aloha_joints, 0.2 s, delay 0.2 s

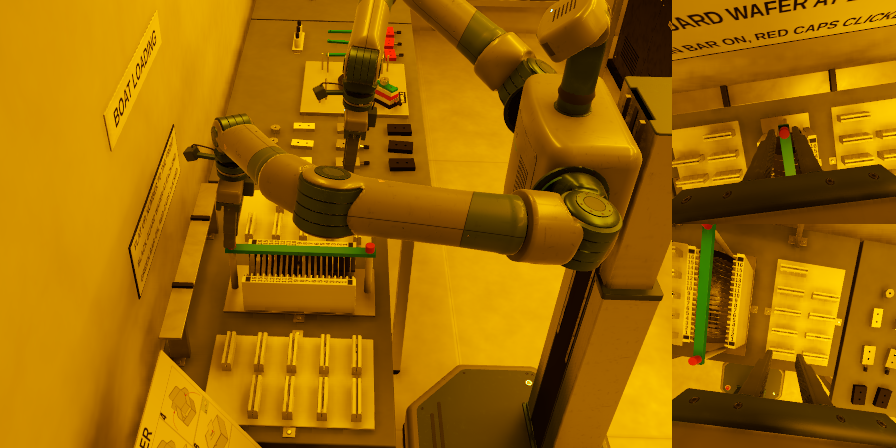R joints 120 45 -115 133 98 -73 84, 463 -202 196, 8 0 -100, 0 -100 0, 42. L joints 101 9 -107 73 100 -77 62, 709 -2 151, 9 0 -100, 0 -100 0, 30. Torso joints 682. Base. Camera 476 1219 1191, 1 -77 -63, -100 -2 2
[1.766, 0.156, -1.859, 1.276, 1.749, -1.341, 1.086, 0.23, 2.097, 0.777, -2.008, 2.327, 1.719, -1.276, 1.460, 0.33, 0.682, 0.000, 0.000, 0.000]

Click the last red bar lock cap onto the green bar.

[1.840, 0.316, -1.847, 1.515, 1.754, -1.364, 1.158, 0.33, 2.096, 0.776, -2.008, 2.328, 1.717, -1.276, 1.462, 0.33, 0.683, 0.000, 0.000, 0.000]
